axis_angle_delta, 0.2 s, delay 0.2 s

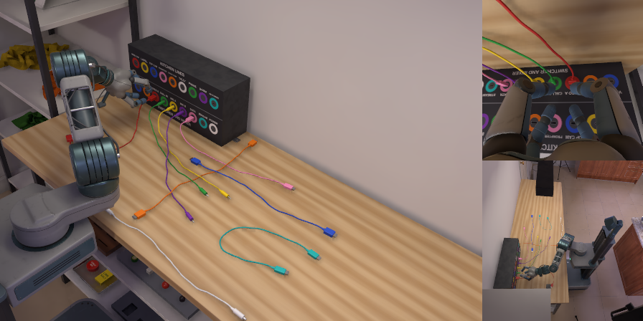R 664 290 117, 78 -11 -62, 53 64 56, 43, tips 0 -31 158, 32 0 158, 0 31 158, -31 0 158. Base. Camera -324 -940 1026, 63 48 -62, 64 -77 5

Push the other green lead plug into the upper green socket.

position: -2.7 -7.3 0.9; rotation: 0.09 0.33 -0.94 17.0; gripper: 3.3; thumb: 0.0 0.6 -0.1; index: -0.8 0.0 -0.2; middle: 0.0 -0.7 -0.2; ring: 0.8 0.0 -0.2
base: 0.0 0.0 0.0
